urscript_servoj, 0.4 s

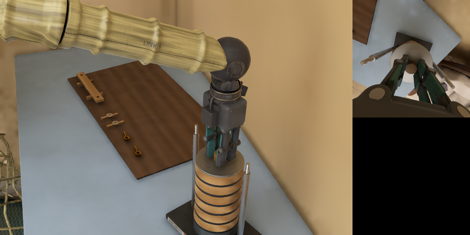R joints 132 40 26 80 -50 -69 -20, 840 -465 263, -1 0 -100, 56 -83 -1, 25. Torso joints 603. Base. Camera 693 -1276 942, 5 81 -58, 100 -6 0
servoj([2.3116, 0.7015, 0.4589, 1.3930, -0.8780, -1.1991, -0.3546])
rq_move(198)
set_torso([0.603])
set_base([0.000, 0.000, 0.0000])

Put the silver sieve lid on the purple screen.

servoj([2.3090, 0.7065, 0.4618, 1.3903, -0.8724, -1.1984, -0.3609])
rq_move(164)
